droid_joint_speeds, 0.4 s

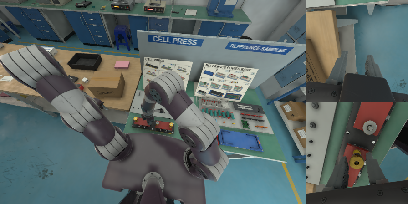R joints -51 39 14 111 0 15 -70, 284 90 915, 0 0 -100, -86 -51 0, 37. L joints 54 35 -10 139 -146 -19 -11, 269 411 989, 15 -10 -98, -96 23 -17, 39. Torso joints 778. Base. Camera 9 14 1639, 52 9 -85, 16 -99 0

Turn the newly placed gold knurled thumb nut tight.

[0.00, -0.03, 0.04, -0.02, 0.00, 0.01, -2.18, 0.61, 0.00, 0.00, 0.00, 0.00, 0.00, 0.00, 0.00, 0.58, 0.000, 0.000, 0.000, 0.000]
